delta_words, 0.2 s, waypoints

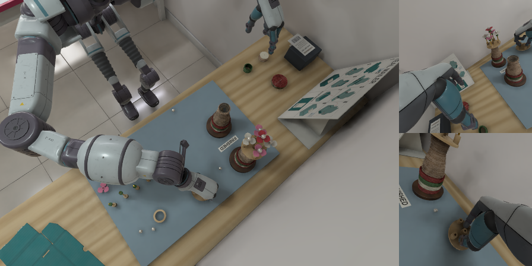R 46 893 102, 0 100 -1, 89 0 -45, 12, tips 22 34 153, 24 78 155, 9 54 92. L 247 656 609, 0 100 0, -62 0 79, 68, tips 22 2 154, 21 -118 155, 9 -54 92. Base. Camera 949, 4 94 35, 100 -4 0

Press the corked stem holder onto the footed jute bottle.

R down 3 tipaway 1 ccw 1 close 12t499508500i500492500m500500500 L right 0 tipaway 0 close 1t500500500i500500500m500500500 B501500500
